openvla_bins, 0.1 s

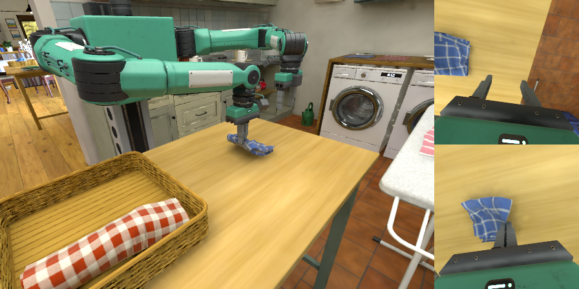R 85 -15 732, 3 89 45, -75 31 -58, 2. L 259 -152 828, 3 89 46, 74 -33 58, 65. Base. Camera 380, -3 -89 -46

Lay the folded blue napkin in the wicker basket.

127 122 124 128 128 128 0 128 128 128 128 128 128 150 128 128 128
